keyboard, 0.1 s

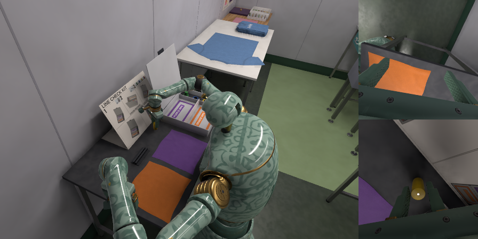R -97 922 989, -1 100 1, -59 -1 81, 33. L -176 808 416, 2 100 -1, -94 2 35, 110. Base. Camera 1765, 4 66 75, 100 -6 0

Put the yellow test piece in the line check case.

R> x33
